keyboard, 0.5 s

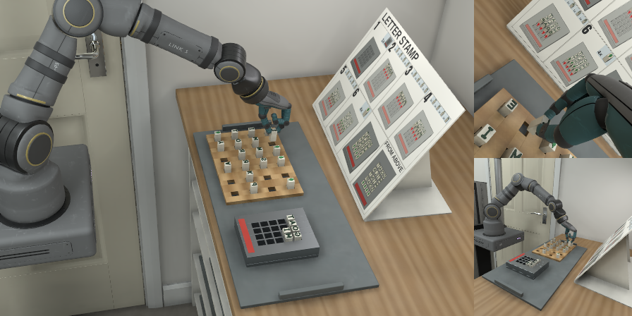R 107 850 1166, 0 100 0, 98 0 21, 1, tips 13 30 104, 13 51 105, 6 37 59. Base. Camera 913, 2 63 78, 100 -3 0

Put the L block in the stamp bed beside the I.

> d3 r13 s88 j1 x1 middle 0 0 -3
